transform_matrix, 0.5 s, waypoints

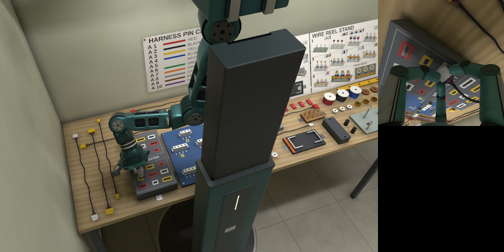R 118 276 835, 8 -12 -99, 100 6 8, 23, tips 0 -10 130, 22 13 138, -21 12 138. Base. Camera -635 385 1924, 61 -26 -75, -37 -93 2
matrix: -0.053 0.995 0.083 0.118 0.991 0.063 -0.118 0.276 -0.123 0.076 -0.989 0.835; gripper: 0.023; thumb: 0.000 -0.010 0.130; index: 0.022 0.013 0.138; middle: -0.021 0.012 0.138
base: 0.000 0.000 0.000

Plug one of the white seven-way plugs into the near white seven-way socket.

matrix: 0.007 0.901 0.434 0.117 0.988 0.061 -0.143 0.276 -0.156 0.430 -0.890 0.831; gripper: 0.008; index: -0.003 -0.002 0.120; middle: 0.003 -0.001 0.120
